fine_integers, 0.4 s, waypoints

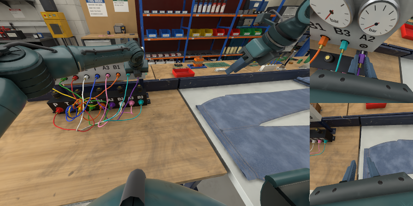R 459 -372 301, 51 13 -85, 25 -97 1, 32. L 690 1 202, 67 0 -75, 0 -100 0, 18. Base. Camera 114 -13 455, 77 -11 -63, -15 -99 0
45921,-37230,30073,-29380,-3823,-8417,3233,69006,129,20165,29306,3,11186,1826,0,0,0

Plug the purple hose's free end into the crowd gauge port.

45920,-37225,30089,-29380,-3912,-8333,3233,69626,135,19615,29276,-45,11224,34,0,10,0
